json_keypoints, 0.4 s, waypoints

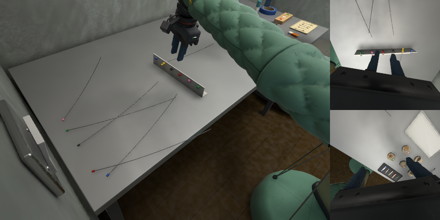R 416 -613 252, 0 0 -100, 0 -100 0, 110. L 807 -310 160, 9 -15 -98, 46 -87 18, 30. Camera 901 302 534, -7 -68 -73, -100 5 5
{"right": {"points": [416.4, -613.2, 372.0, 416.1, -548.0, 252.1, 416.1, -678.0, 251.9]}, "left": {"points": [795.5, -291.7, 278.5, 818.3, -331.6, 164.9, 795.3, -288.1, 156.0]}}

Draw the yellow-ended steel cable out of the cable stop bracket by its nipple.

{"right": {"points": [416.6, -612.6, 372.3, 416.3, -547.2, 252.5, 416.3, -677.2, 252.1]}, "left": {"points": [833.8, -376.8, 195.3, 868.2, -419.8, 85.8, 838.0, -382.1, 72.9]}}
